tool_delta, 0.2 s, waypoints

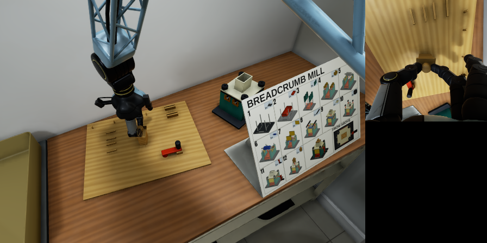R -202 560 488, -1 100 5, 0 -5 100, 18, tips 0 -21 175, 30 99 175, 0 20 177, -30 99 175. Base. Camera 653, -6 74 67, 100 8 0

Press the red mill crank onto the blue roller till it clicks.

R511496491500500500485t500513495i500497501m500480492r500497501 B500500500
